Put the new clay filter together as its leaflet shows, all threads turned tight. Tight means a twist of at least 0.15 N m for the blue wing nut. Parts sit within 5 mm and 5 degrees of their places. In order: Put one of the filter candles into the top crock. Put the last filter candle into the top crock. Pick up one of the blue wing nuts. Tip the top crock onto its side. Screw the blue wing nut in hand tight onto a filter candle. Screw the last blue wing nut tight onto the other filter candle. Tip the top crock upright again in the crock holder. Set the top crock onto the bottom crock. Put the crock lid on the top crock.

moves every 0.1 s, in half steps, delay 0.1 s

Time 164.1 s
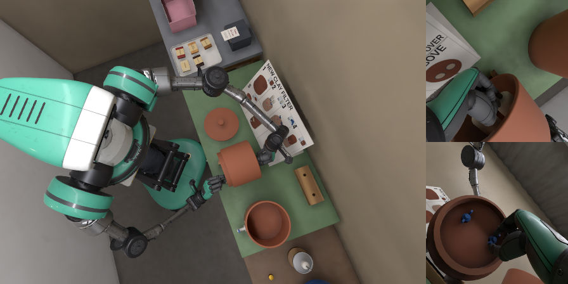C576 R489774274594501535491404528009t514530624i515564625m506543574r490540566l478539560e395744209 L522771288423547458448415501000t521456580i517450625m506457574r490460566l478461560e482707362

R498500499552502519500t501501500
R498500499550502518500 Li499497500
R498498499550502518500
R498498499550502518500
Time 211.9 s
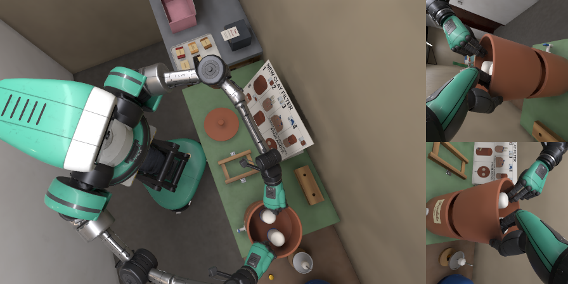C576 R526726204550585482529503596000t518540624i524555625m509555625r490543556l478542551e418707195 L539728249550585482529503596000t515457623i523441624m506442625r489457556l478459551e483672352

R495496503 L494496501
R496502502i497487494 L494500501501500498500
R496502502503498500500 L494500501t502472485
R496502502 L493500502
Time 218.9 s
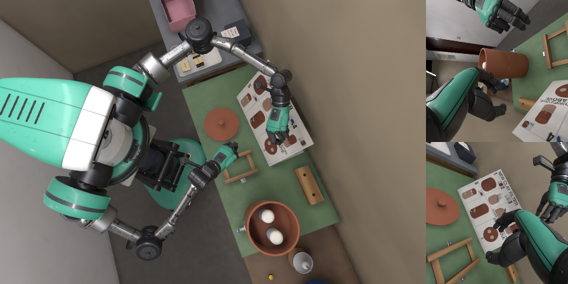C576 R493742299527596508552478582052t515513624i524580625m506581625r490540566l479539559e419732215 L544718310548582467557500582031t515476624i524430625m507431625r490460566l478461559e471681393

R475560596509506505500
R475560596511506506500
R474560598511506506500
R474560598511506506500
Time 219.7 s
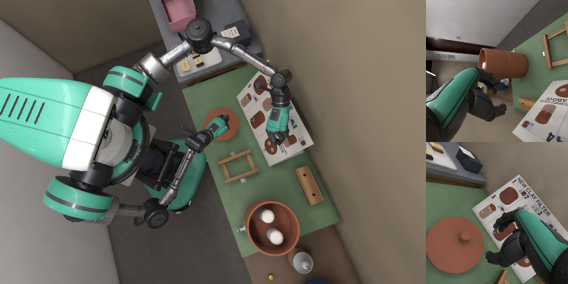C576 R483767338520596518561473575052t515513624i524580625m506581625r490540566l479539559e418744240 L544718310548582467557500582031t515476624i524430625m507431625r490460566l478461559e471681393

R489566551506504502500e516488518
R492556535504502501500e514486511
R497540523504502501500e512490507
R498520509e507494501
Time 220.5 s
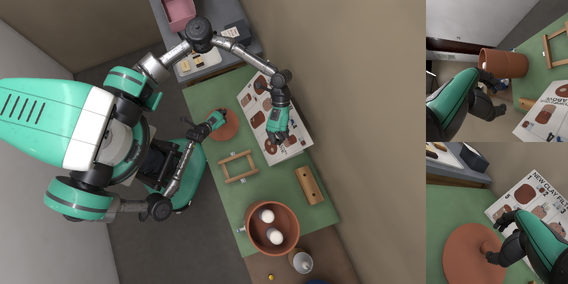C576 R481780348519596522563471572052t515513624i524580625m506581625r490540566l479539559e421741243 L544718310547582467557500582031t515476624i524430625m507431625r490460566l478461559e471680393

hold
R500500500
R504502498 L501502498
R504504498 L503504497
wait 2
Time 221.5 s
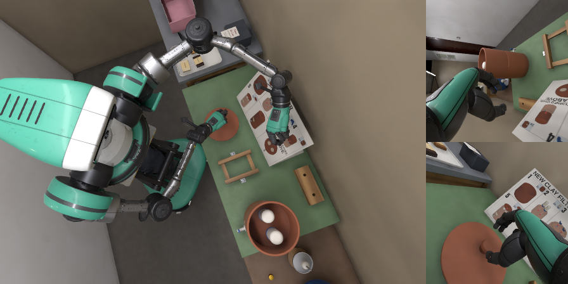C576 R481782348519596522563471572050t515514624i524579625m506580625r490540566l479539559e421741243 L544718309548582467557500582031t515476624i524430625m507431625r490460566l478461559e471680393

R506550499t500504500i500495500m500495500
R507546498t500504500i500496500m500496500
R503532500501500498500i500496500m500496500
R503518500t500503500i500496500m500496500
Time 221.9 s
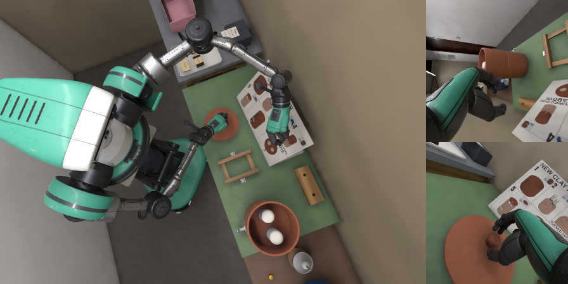C576 R483791348519596522563471572039t515520624i524573625m506573625r490540566l479539559e419743245 L544718309547582467557500582031t515476624i524430625m507431625r490460566l478461559e471680393

Rt500503500i500496500m500496500
Rt501502501i500496500m500496500
Rt501502501i500496500m500496500 L503502503
Rt500502501i500501500m500501500
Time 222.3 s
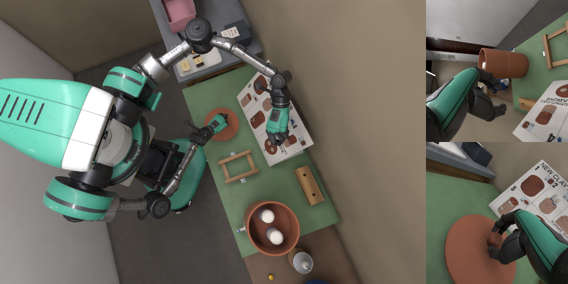C576 R482792348519596522563470572030t515524624i524569625m506569625r490540566l479539559e419743246 L544718309548582467557500582031t515476624i524430625m507431625r490460566l478461559e471680393

Rt500503500
Rt500499500i499500500m500499500
Rt501505499i500495499m500495499r500500499l500500499
Rt501512497i499491498m500491498r500500497l500500497
Rt502518495i499490498m500490497l501500497
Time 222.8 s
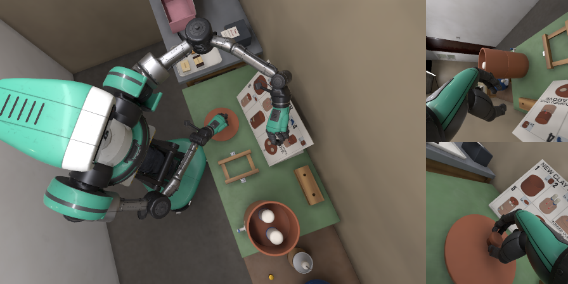C576 R483792348519596522563470572027t515527624i524568625m506569625r490540565l479539559e419743246 L544718309548582467557500582031t515476624i524430625m507431625r490460566l478461559e471680393

Rr500500497
R500504497i499491498r500500497l501501498
R500488497l500500498
R500470497m499491497r500500497l500500498
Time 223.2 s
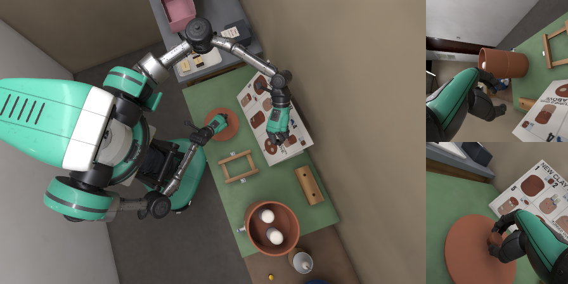C576 R483792348520595522563470572025t515528623i524567625m507568625r490540561l479540556e419743246 L544718309548582467557500582031t515476624i524430625m507431625r490460566l478461559e471680393

R502444494r500500497l500500498
R505426488500502500500e522476477
R509416471500504500500t501518495r500501498l500501498e534460458
R515416453500508500500e532458449
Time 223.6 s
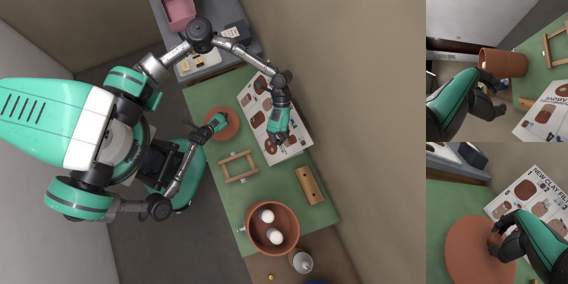C576 R483782346520596522564471571024t515527624i524566625m506567625r491540559l479540553e421741243 L544718309547582467557500582031t515476624i524430625m507431625r490460566l478461559e471680393

R522418435500510500500e522466443
R527420426500512500500r499501499l500501499e512472442
R529418420500512500500e508470440
R528418419500512500500e506468443
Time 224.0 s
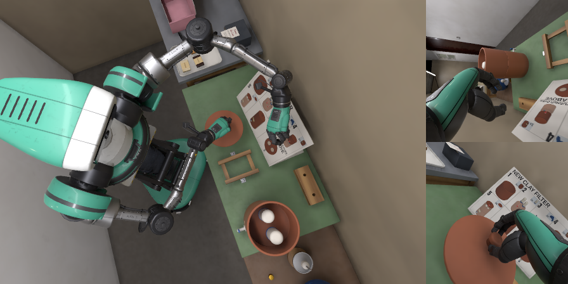C576 R488767334521596520569471566024t515527624i524566625m506567625r490541557l479541552e425735232 L544719309547582467557500582031t515476624i524430625m507431625r490460566l478461559e471680393

R528418419500514500500r500501499e505466444
R528418419500514500500
R531418419500512500500
R531418419500512500500e498470459
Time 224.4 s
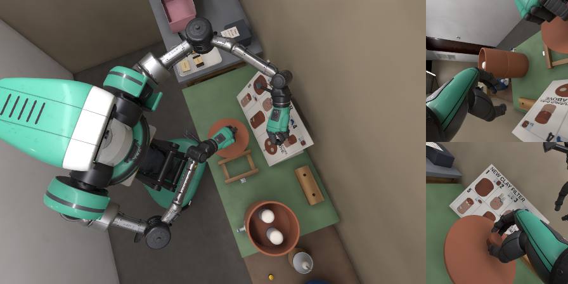C576 R494749316523595518575470559024t515528624i524566625m506567625r490542556l478541551e426727218 L544718309547582467557500582031t515476624i524430625m507431625r490460566l478461559e471680393

R531416419500514500500e497472463
R528418419499514502500
R528418419497512500500
R528420419498512499500
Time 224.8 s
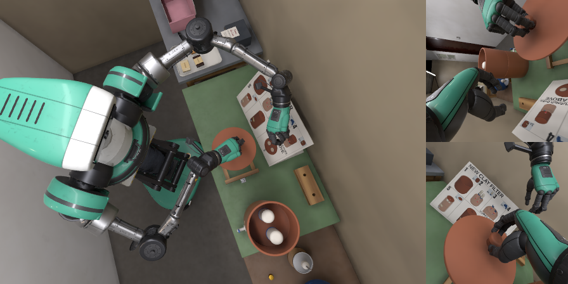C576 R500734299524596516580471552024t515528624i524566625m506567625r490542556l478541551e425721211 L544718309547582467557500582031t515476624i524430625m507431625r490460566l478461559e471680393

R528418422500512500500
R529422420500514500500
R531428419500514500500
R529438418500514500500
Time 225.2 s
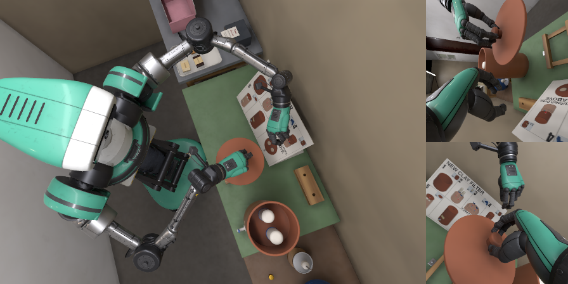C576 R506721285526596514584471546024t515528624i524566625m506567625r490542556l478541551e425715206 L544718309547582467557500582031t515476624i524430625m507431625r490460566l478461559e471680393

R533450416500514500500
R534464414500512500500t500517495r500501499
R539478413500514500500
R540486411500514500500
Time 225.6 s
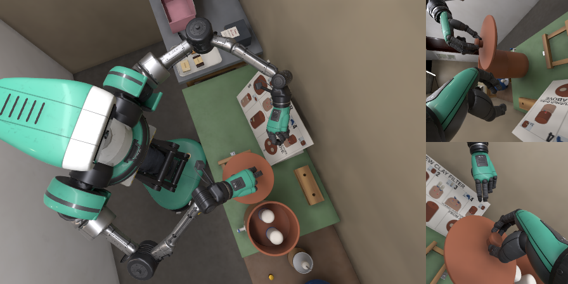C576 R513712266527596512588471537024t515528624i524566625m506567625r490543556l478541551e422709200 L544719309547582467557500582031t515476624i524430625m507431625r490460566l478461559e471680393

R541492409498514499500e488486480
R540492408498514499500e488486480
R540494408498514499500e491486485
R540492411500514500500e495488491
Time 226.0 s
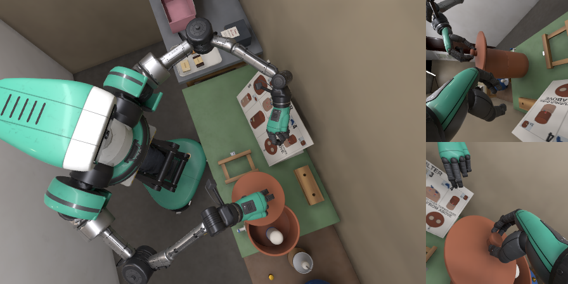C576 R521711250528596509591471529024t515528624i524566625m506567625r490543556l478541551e420708197 L544719309547582467557500582031t515476624i524430625m507431625r490460566l478461559e471680393

R540492411500514500500e497488495
R539494413500514500500e500488497
R535500423498512499500e501490498
R528508438498510499500e500498500
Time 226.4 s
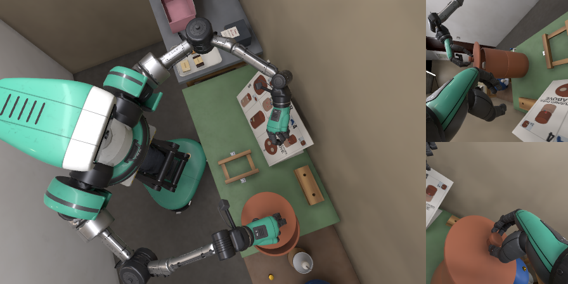C576 R530711230528596506594471520024t514528624i524566625m506567625r490543556l478541551e420705196 L544718309548582467557500582031t515476624i524430625m507431625r490460566l478461559e471680393

R515514466e500502500
R506514487e496506499
R499510502e496506499
Re497502497
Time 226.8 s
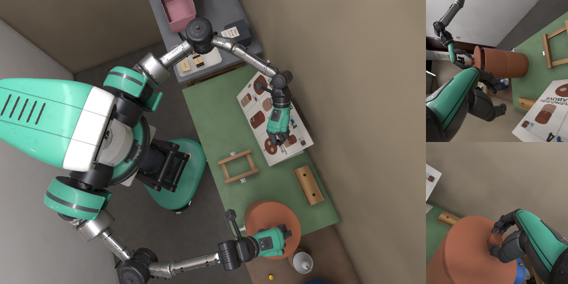C576 R532715225529596505594471518024t514528624i524566625m506567625r490543556l478541551e420706196 L544719309547582467557500582031t515476624i524430625m507431625r490460566l478461559e471680393

hold
R497494500
hold
hold
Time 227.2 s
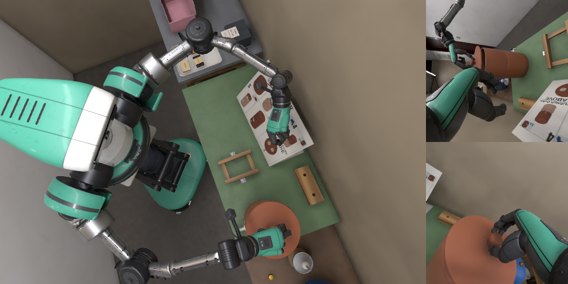C576 R532715225529596505594471518024t514528624i524566625m506567625r490543556l478541551e420706196 L544719309547582467557500582031t515476624i524430625m507431625r490460566l478461559e471680393

hold
R496494502
hold
hold
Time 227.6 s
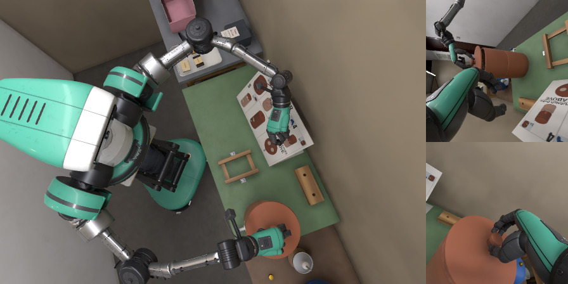C576 R532715226529596505594471518024t514528624i524566625m506567625r490543556l478541551e420706196 L544719309547582467557500582031t515476624i524430625m507431625r490460566l478461559e471680393

hold
R497496500501500498500
R499500502502500494500
R499504502504500493500
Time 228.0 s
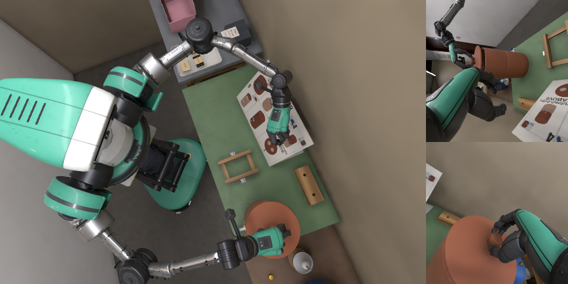C576 R532715226530595506594469518024t514528624i524566625m506567625r490543556l478541551e419706196 L544719309547582467557500582031t515476624i524430625m507431625r490460566l478461559e471680393

R500506500504500493500
R500506500502500494500
R499508502
R497506503
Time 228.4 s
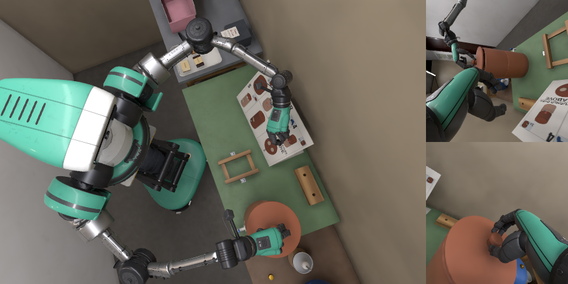C576 R532717226534594507592466517024t514528624i524566625m506567625r490543556l478541551e418708195 L544719309547582467557500582031t515476624i524430625m507431625r490460566l478461559e471680393

R499506502
R499506502
R497508500
R497508500
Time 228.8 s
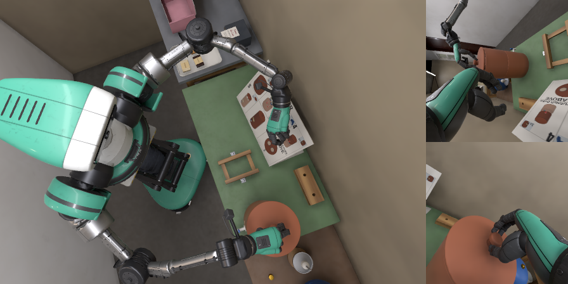C576 R532719226534594507592465517024t514528624i524566625m506567625r490543556l478541551e417710195 L544719309547582467557500582031t515476624i524430625m507431625r490460566l478461559e471680393

R497506500
R497496500
hold
hold
hold
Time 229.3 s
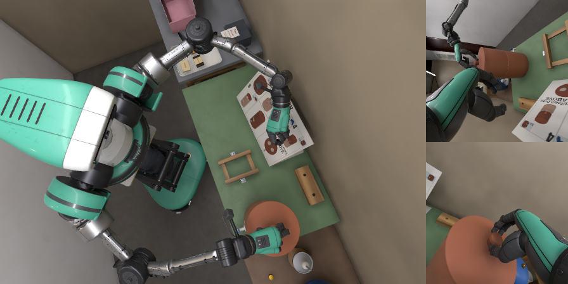C576 R532720226534594507592466517024t514528624i524566625m506568625r490543556l478541551e417710195 L544719309547582467557500582031t515476624i524430625m507431625r490460566l478461559e471680393

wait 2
R499498502t502515496i498492498
Rt501507498i499497499m500496498
Rt500499500i500501500m500501500
Rm500501500
Rt500498500i500502500m500502500
R500500500t500498500i500502500m500502500
Rt500496500i500504500m500504500
Rt501489500i500509500m500509500r500498504l500499502
Rt501481500i500514500m500513500r500499503l500498505
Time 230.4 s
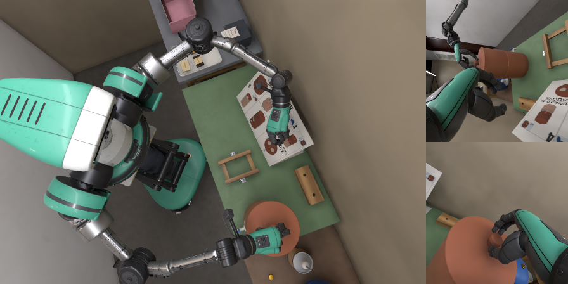C576 R532720226534594507592465517031t514525624i524570625m506571625r490543556l478541551e417710195 L544718309548582467557500582031t515476624i524430625m507431625r490460566l478461559e471680393

Rt501473500i500517500m501516500r500498507l500499504
Rt501472499i500513500m501512500r500499504
Rt501474498l500500502
Rt501481498i500503500r500500502
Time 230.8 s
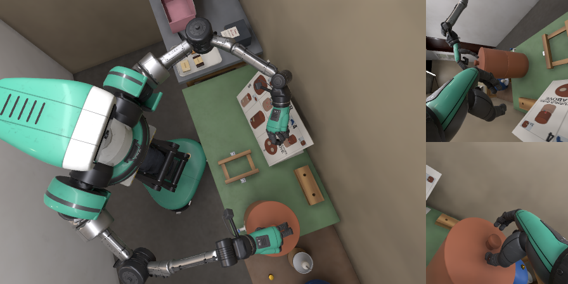C576 R532718226534594507592465517071t516503624i524589625m506589626r490540562l478540556e417709195 L544718310548582467557500582031t515476624i524430625m507431625r490460566l478461559e471680393

Rt501487498
Rt500492499r500500502l501500502
Rt499496499r500500502
Rt499499499r500500502
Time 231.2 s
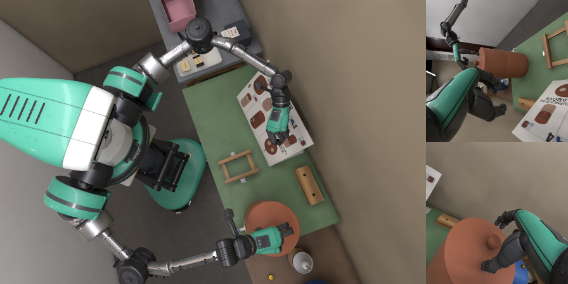C576 R532718226534594507592466517083t516493623i524591625m506590626r490540564l478540558e418709195 L544718309548582467557500582031t515476624i524430625m507431625r490460566l478461559e471680393

Rt499501500l500500501
Rt499503500l500499501
Rt499505500
Rt499506500
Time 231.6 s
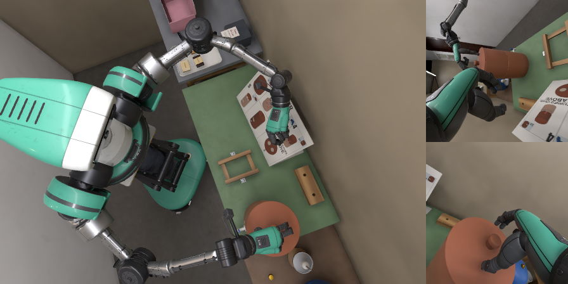C576 R532718226533594507593466517081t516495623i524591625m506590626r490540566l479539560e418709195 L544718309548582467557500582031t515476624i524430625m507431625r490460566l478461559e471680393

R501502498t498507501
R503488500t498507501
R503468500t498507500
R498450499t500503501
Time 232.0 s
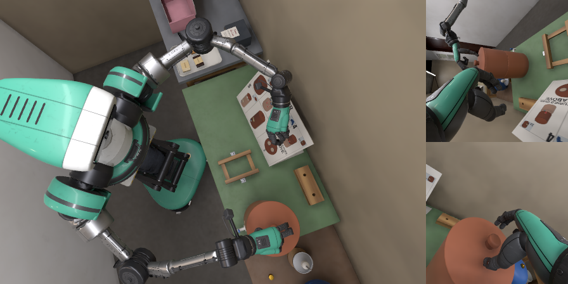C576 R532717226533594507592466517074t514501624i524591625m506590626r490540566l479539560e418709195 L544719309547582467557500582031t515476624i524430625m507431625r490460566l478461559e471680393

R481450492501502496500
R460462482501502493500t501499501
R439478470502502491500
R425488462502502491500
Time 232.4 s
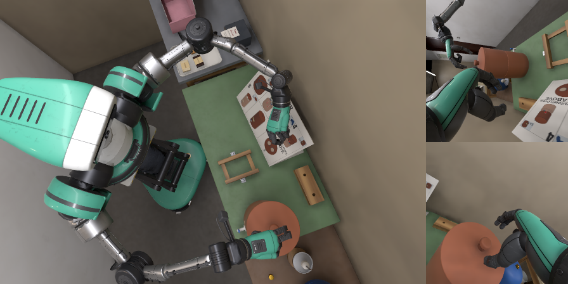C576 R527708224537593507591463516072t515503625i524591625m507590626r490540566l479539560e416707193 L544718310547582467557500582031t515476624i524430625m507431625r490460566l478461559e471680393

R418492458500504490500
R415494458502504488500
R414494460502504488500
R412496459503504490500e393488460
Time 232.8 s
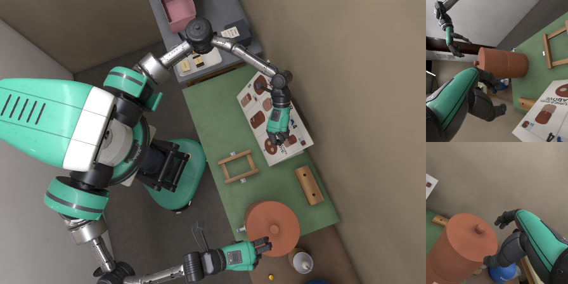C576 R511707216544589507588455513073t515503625i524591625m507590626r490540566l479539560e399710184 L544718309547582467557500582031t515476624i524430625m507431625r490460566l478461559e471680393

R414496457500504490500
R415496458500504490500
R427494466502502491500
R442496473502502494500
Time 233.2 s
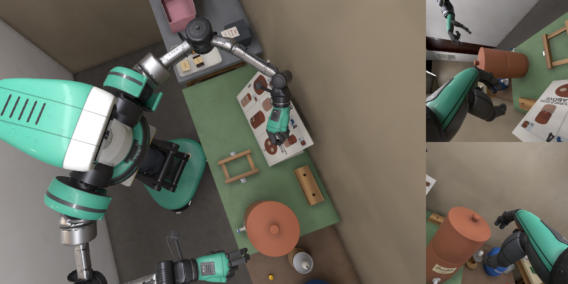C576 R493705207552585506585448510073t515503625i524591625m507590626r490540566l479539560e372704176 L544718309547582467557500582031t515476624i524430625m507431625r490460566l478461559e471680393

R466498485
hold
R498500499500498500500
hold
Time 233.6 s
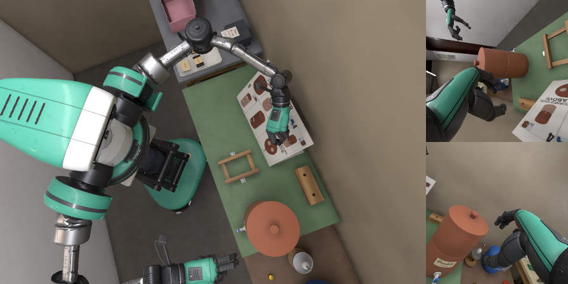C576 R489705205553585506584447510073t515503625i524591625m507590626r490540566l479539560e365701176 L544718309547582467557500582031t515476624i524430625m507431625r490460566l478461559e471680393

hold
hold
hold
hold
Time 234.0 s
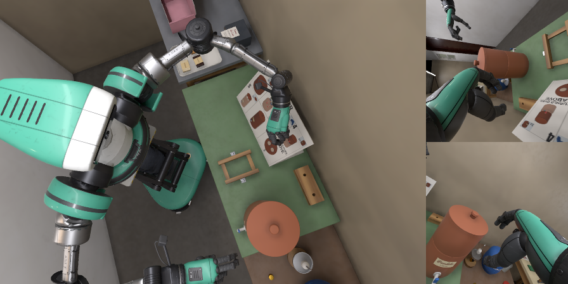C576 R489705205553585506584447510073t515503625i524591625m507590626r490540566l479539560e365700176 L544718309548582467557500582031t515476624i524430625m507431625r490460566l478461559e471680393

hold
hold
hold
hold
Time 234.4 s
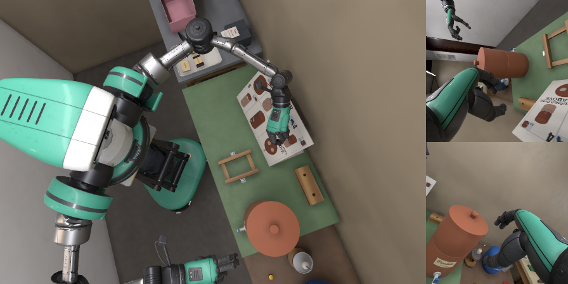C576 R489705205553585506584447510073t515503625i524591625m507590626r490540566l479539560e365700176 L544718309548582467557500582031t515476624i524430625m507431625r490460566l478461559e471680393

hold
hold
hold
hold
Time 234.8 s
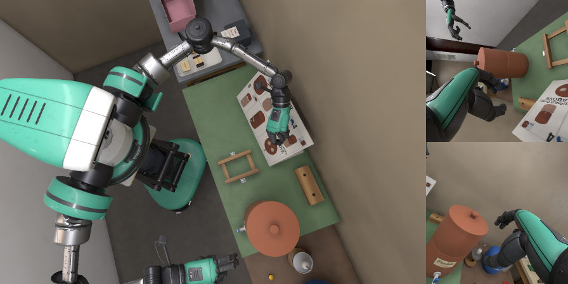C576 R489705205553585506584447510073t515503625i524591625m507590626r490540566l479539560e365700176 L544718309548582467557500582031t515476624i524430625m507431625r490460566l478461559e471680393

done
